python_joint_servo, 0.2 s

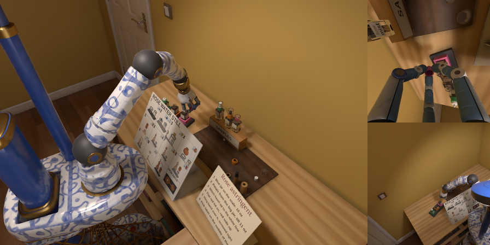R joints -14 44 31 97 -43 31 -86, 523 336 138, 27 18 -95, -89 43 -17, 13, tips 0 -13 146, 14 8 146, -13 8 146. Torso joints 570. Base. Camera 217 -645 978, 19 71 -68, 96 -29 -4
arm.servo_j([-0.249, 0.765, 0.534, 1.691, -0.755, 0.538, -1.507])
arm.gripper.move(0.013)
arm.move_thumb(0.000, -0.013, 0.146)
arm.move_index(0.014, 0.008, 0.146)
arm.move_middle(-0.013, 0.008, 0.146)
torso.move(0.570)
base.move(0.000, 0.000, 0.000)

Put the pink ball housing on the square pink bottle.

arm.servo_j([-0.321, 0.910, 0.633, 1.396, -0.644, 0.931, -1.669])
arm.gripper.move(0.000)
arm.move_thumb(0.000, 0.001, 0.139)
arm.move_index(-0.004, -0.003, 0.135)
arm.move_middle(0.004, -0.002, 0.135)
base.move(0.000, 0.000, 0.001)
